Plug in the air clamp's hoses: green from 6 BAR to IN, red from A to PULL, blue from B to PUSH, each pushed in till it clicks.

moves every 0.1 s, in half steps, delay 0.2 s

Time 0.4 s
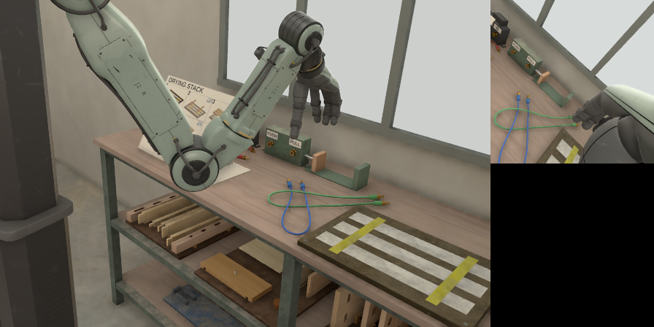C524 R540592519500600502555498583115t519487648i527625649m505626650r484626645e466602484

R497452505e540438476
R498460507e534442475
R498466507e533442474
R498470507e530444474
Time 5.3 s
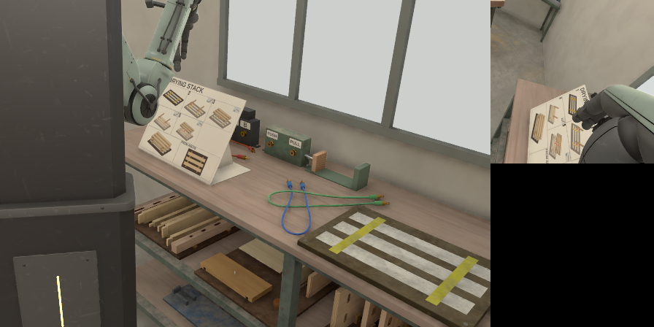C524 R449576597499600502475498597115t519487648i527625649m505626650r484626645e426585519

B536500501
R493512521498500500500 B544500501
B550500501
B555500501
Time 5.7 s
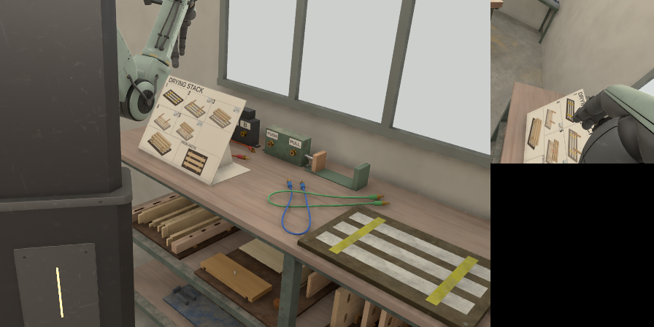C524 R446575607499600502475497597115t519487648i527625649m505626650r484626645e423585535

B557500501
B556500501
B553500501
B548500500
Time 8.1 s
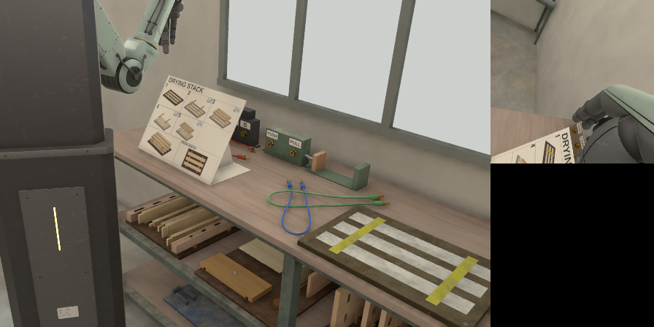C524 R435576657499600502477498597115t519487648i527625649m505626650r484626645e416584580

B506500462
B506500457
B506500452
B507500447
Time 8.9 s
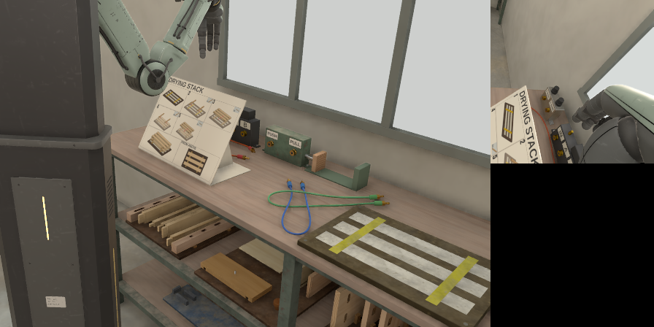C524 R470578651499600501502499600115t519487648i527625649m505626650r484626645e429585576

B510500433
B511500431
R507504502 B512500431
B511500431
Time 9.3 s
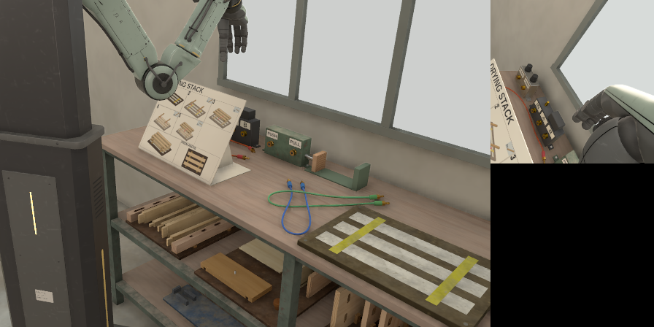C524 R494576631500600502524498597115t519487648i527625649m505626650r484626645e442585568

B510500432
B509500434
B509500437
B509500441
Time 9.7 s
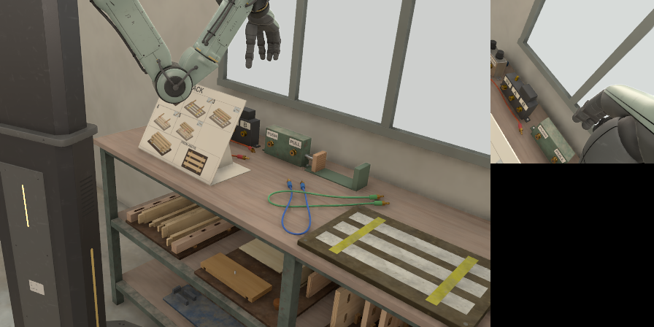C524 R513576614500600502541499591115t519487648i527625649m505626650r484626645e449585563

B509500444
B508500448
B506500454
R511504528 B506500460
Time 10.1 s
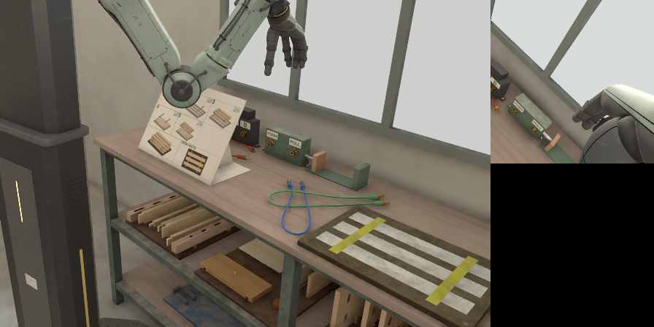C524 R528576593500600502557498582115t519487648i527625649m505626650r484626645e457585555

B506500466
R516512525 B506500472
B505500478
B503500484
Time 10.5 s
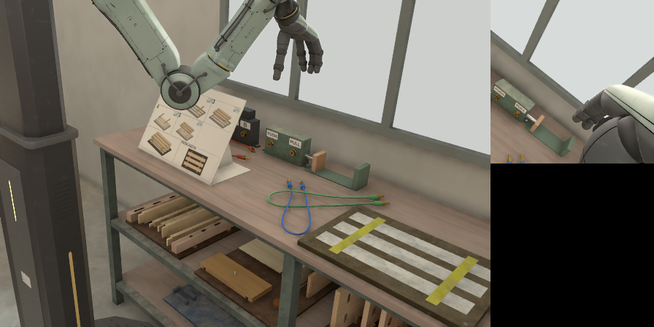C524 R536576579501600502567498574115t519487648i527625649m505626650r484626645e462584551

R487492490 B500500491
R498500506
hold
hold
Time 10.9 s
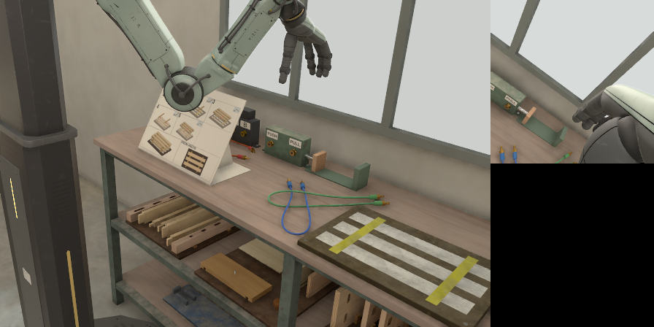C524 R538575570501600502571498570115t519487648i527625649m505626650r484626645e463584548

hold
hold
hold
hold
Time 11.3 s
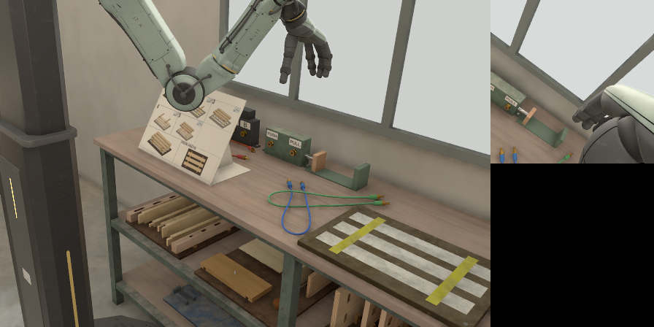C524 R539576572501600502571498571115t519487648i527625649m505626650r484626645e464584549

hold
hold
hold
hold
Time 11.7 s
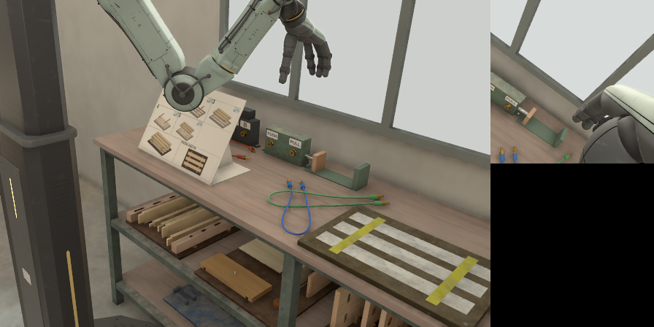C524 R539576572501600502571498571115t519487648i527625649m505626650r484626645e464584549

Ri501500500r500494501
Ri502500500m501500500r500468498
Ri503500500m502500500r501430472
Rm503500500r502431442
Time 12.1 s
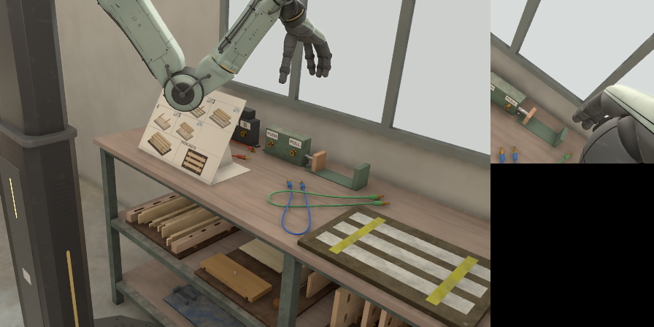C524 R538576572501600502571498571115t519487648i528625649m505626650r484623646e464584549

Rr505460441
Rr503489464
hold
Rr500500494
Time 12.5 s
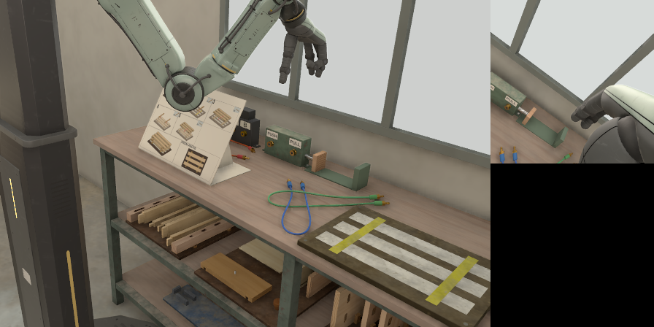C524 R539576572501600502571498571115t520487647i530625649m508626650r486549588e464584549

R494502508501500498500t500503501i500495501m500497500
R482504524504502498500t500506501i500491501m500494500
R469508544508504499500t500509501i500489500m500491500
R456512564509502502500t500510500i500489500m500489500
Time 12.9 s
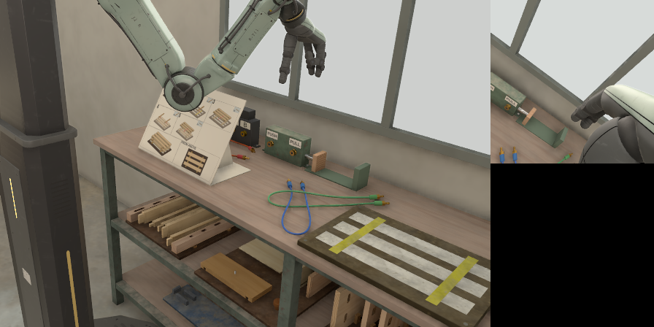C524 R538576573501600502571498570115t520487648i530624649m508625650r487549580e463584549

R449516577507502508500t500510500i500490500m500489500
R446516580507502510500t500511500i501490500m500489500
R446516580506502512500t500511500i501489500m500489500
R446516580506500512500t500511500i500489500m500489500
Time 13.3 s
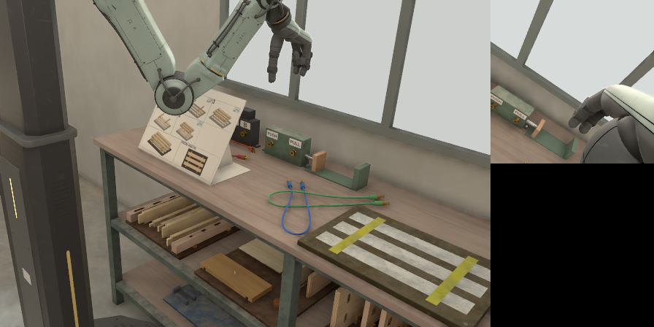C524 R528579588498600508573496568089t520501649i530608650m508611650r486549580e453589555

R446516580506500512500t500511500i500489500m500489500
R446516580505500514500t500511500i500489500m500489500
R446516580503500515500t500510500i500489500m500489500
R446516580503500515500t500509500i500489500m500489500
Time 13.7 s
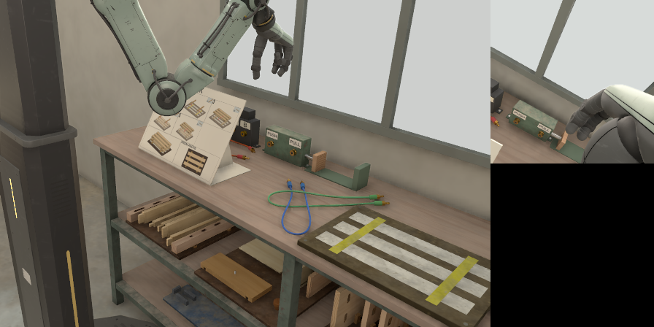C524 R515583606490599512574500568062t520514649i531594650m508597650r486549580e447591562

R448516578503500515500t500509500i500495500m500490500
R446516577502500517500t500509500i500496500m500495500
R445516579501500518500t500503500m500496500
R446516580501500518500t500503500
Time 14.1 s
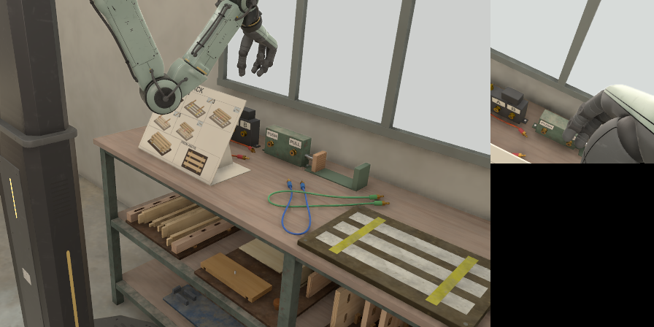C524 R505586622480597513573506568041t520524649i531583650m508586650r486549580e444592566

R447516583499500517500t500504499i500497499m500496499
R446516580499500517500t500501500i500500499m500499500
R446514580498500519500t500501500i500501500
R446514580497502518500
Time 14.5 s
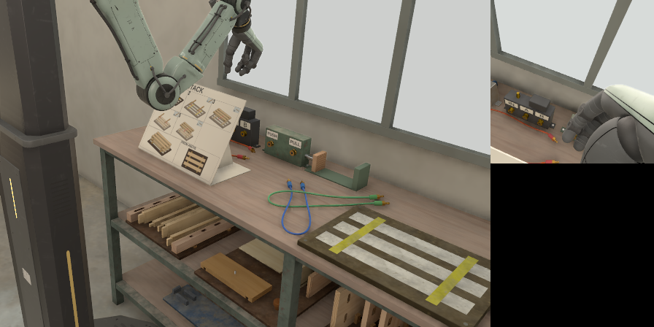C524 R490590642465593512571518568031t520531648i531580650m508581649r486549580e441591575

R449516577496502515500m500501500
R452518569496500515500
R463518555499500512500
R478524536500500507500
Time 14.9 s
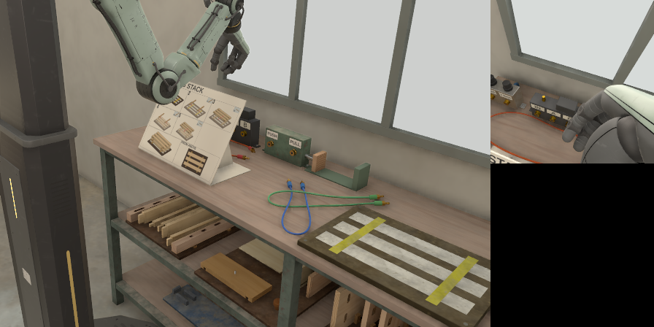C524 R478593659453588509569529566032t520530649i531582650m508581650r486549580e440589583

R489524517
R496514505502500501500
hold
hold
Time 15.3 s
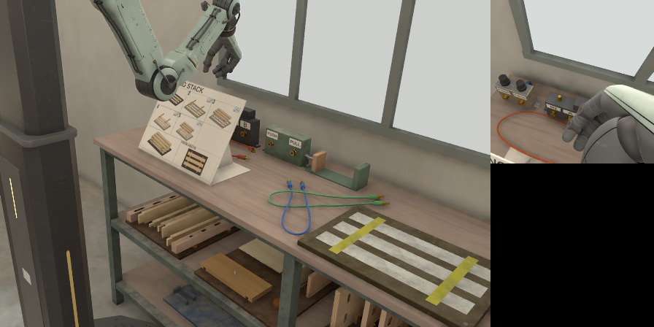C524 R473598666449586508567534566032t520530649i531582650m508582650r486549580e438589584

hold
R490520490500502500500
R480542480
R475552476
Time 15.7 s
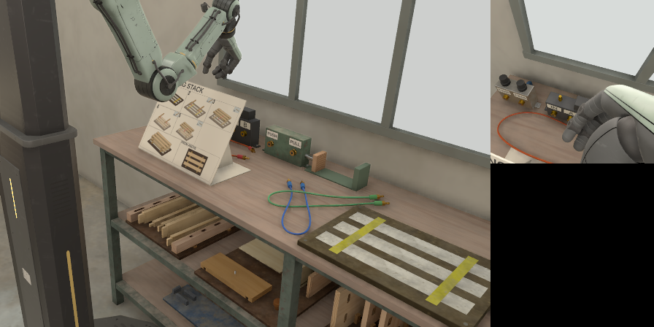C524 R473598666449585509567533566032t520530649i531582650m508582650r486549580e437590582

R477552477
R480548480
R484540485
R489524491
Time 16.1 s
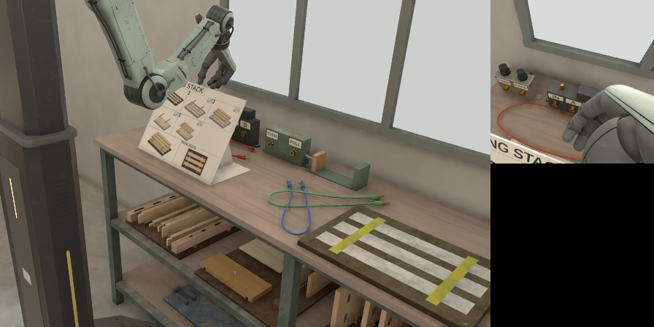C524 R468610661449585509567533566032t520530649i531582650m508582650r486549580e430594574

hold
hold
hold
R501502498t500502500i500498500m500498500
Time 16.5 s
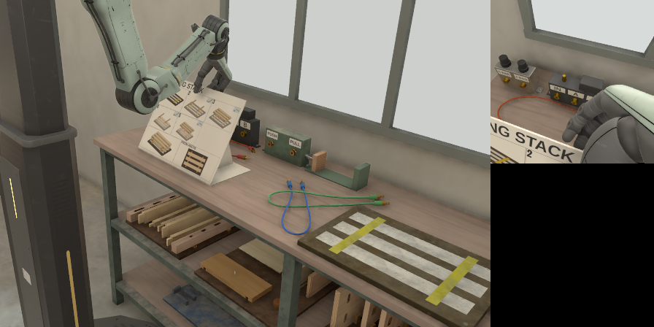C524 R466614659449585509568533566032t520530649i531582650m508582650r486549580e428595572

Rt500505500i500495500m500495500
Ri500495500
Rt500504500i500495500m500495500
Rt500504500i500495500m500495500
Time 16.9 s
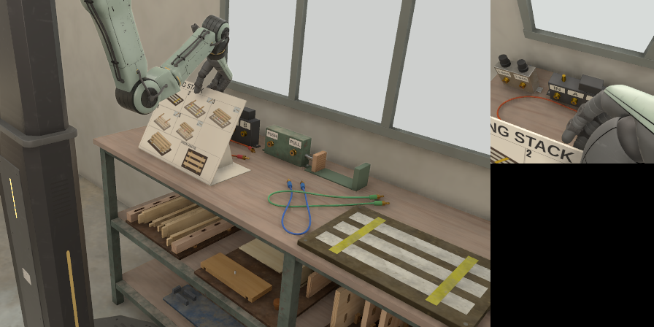C524 R466614659449585509568533566024t520534649i531578650m508578650r486549579e428595572

Rt500504500i500495500m500495500
Rt500504500i500495500m500495500
Rt500504500i500495500m500495500
Rt499504500i500495500m500495500
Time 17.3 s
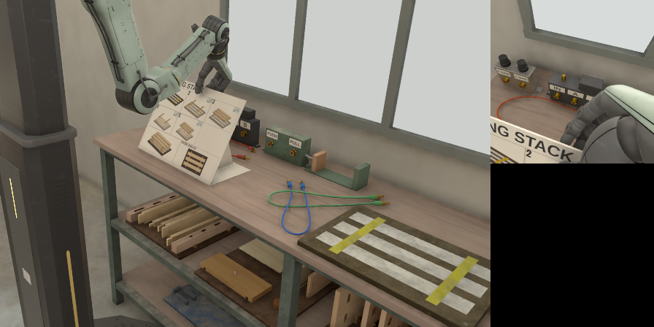C524 R466614659449585509568533566014t520539649i531572650m508572650r486549579e428595572

Rt499504500i500494500m500495500
Rt500504500i500494500m500495500
Rt500505500i500494500m500495500
Rt500503499i499499499m500499499
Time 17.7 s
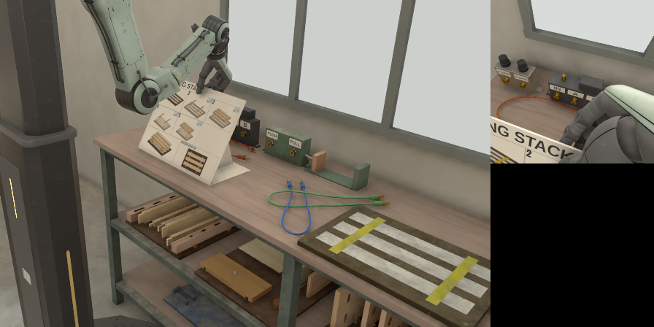C524 R466614659449585509567533566004t519543649i531566650m508566650r486549579e428595572

Rt501510496i499496497m500497497r500500498
Rt502519493i498492496m499494496r500500496
Rt503523490i498489495m499491495
Rt503521492r500500497
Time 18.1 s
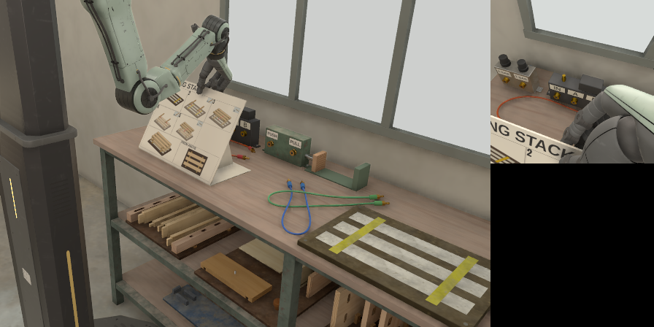C524 R466614659449585509567534566000t520546648i531564649m508563648r486549577e428595572

R507500488t502521492i497488496m499491496r500500497
R515500474r500500497
R521500463r500501497
R524500455r500501497
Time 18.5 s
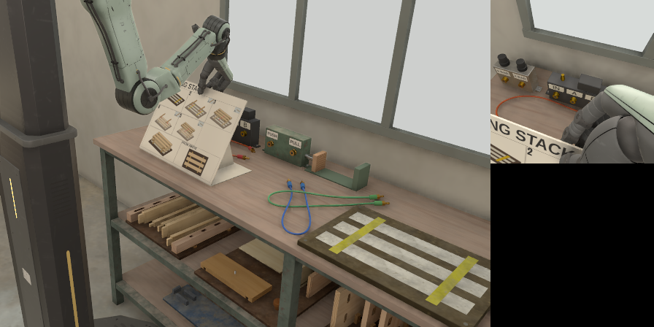C524 R467614657449585509568534566000t520547648i531564650m507563648r486549574e428595571

R524500448
R525496444500500500500i497489495r500501497
R517488438502500497500
R504478432504500495500
